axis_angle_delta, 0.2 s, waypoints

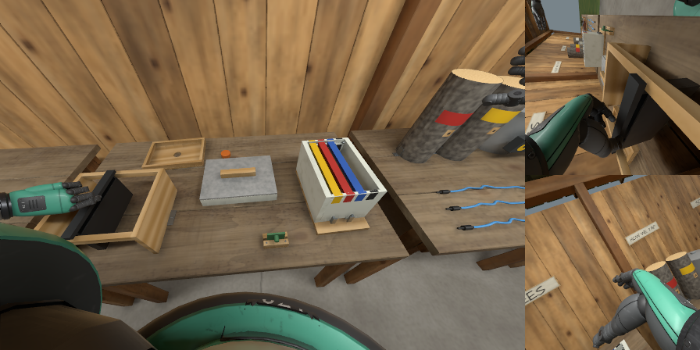R 446 -319 483, 65 74 -20, 75 -57 34, 96, tips 15 -12 123, 21 106 124, 4 106 125, -13 107 122, -28 104 102. L 285 572 155, 70 18 -69, -25 97 1, 17, tips 15 -25 124, 15 -69 126, 7 -43 74, -10 -40 66, -21 -39 59. Base. Head 10 47. Camera 86 14 586, 65 12 -75, 17 -99 0

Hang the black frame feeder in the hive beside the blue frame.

right position: 0.0 0.0 0.0
left position: 0.0 0.0 -0.7; rotation: 0.95 0.24 0.21 0.3; gripper: 1.0; thumb: 0.0 -0.5 0.0; index: 0.0 0.6 0.0; middle: 0.0 0.0 0.0; ring: 0.0 0.0 0.0; little: 0.0 0.0 0.0
base: 0.0 0.0 0.0
